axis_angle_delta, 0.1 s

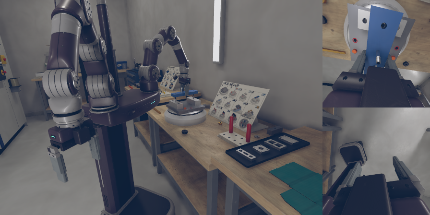R 269 -478 255, 0 0 -100, 0 -100 0, 94. L 130 555 209, -1 0 -100, 80 -60 -1, 56. Base. Camera 685 -720 537, -50 81 -30, 86 50 -6

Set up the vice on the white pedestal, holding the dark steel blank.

right position: 0.0 0.0 0.0; rotation: 0.88 -0.48 -0.02 0.1
left position: 0.0 -0.1 -0.3; gripper: 4.6
base: 0.0 0.0 0.0
